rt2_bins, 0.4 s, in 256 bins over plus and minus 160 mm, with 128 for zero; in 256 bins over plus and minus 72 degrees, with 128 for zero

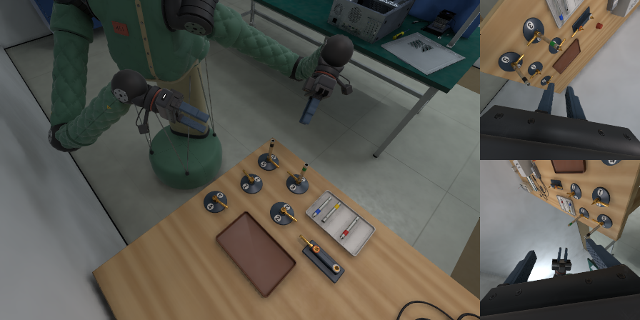R 529 394 264, 9 94 -34, -40 -28 -87, 96. L 424 676 239, 74 -23 -63, 67 12 74, 23. Camera 946 575 735, -56 -10 -82, -20 98 2

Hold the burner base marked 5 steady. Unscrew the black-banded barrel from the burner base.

0 108 150 109 118 102 139 32 130 117 126 147 137 113 202
